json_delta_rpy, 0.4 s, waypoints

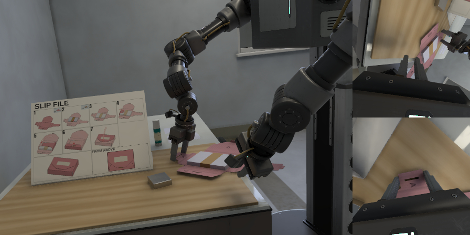R 494 -114 24, 20 -21 -96, -75 -66 -1, 64. L 410 239 80, 5 -73 -69, 1 -69 73, 17. Base. Camera 755 966 432, -23 -94 -23, -96 26 -10

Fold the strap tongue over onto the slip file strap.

{"right": {"position": {"x": -29.5, "y": -30.7, "z": -0.4}, "rotation": {"roll": -0.1, "pitch": 0.1, "yaw": -17.2}, "grip": 0.53}, "left": {"position": {"x": 0.0, "y": 7.0, "z": -9.8}, "rotation": {"roll": -2.4, "pitch": 0.8, "yaw": -0.5}}, "base": {"forward": 0.1, "left": 0.0, "turn_left": 0.0}}
